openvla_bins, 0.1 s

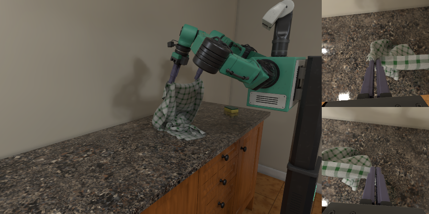R 205 -169 1144, -33 80 50, 66 -18 73, 2. L 53 -128 981, -29 84 47, 67 -18 72, 4. Camera 405, 0 -97 -24

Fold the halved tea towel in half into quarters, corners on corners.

120 139 138 130 127 130 8 120 140 138 129 128 129 17
